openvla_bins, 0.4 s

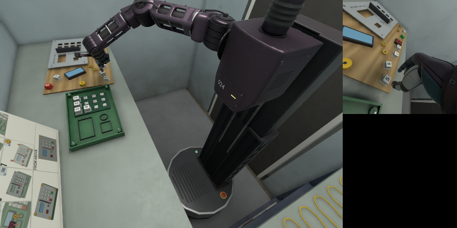R -372 -249 889, -7 64 77, -17 -76 62, 16, tips 12 19 104, 12 60 106, 5 36 62, -9 34 55, -18 33 50. Base. Camera 1501, 7 -64 -77

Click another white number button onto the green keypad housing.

128 124 131 128 128 129 53 128 128 128 128 128 128 128 128 128 128 128 128 128 128 128 128 128 128
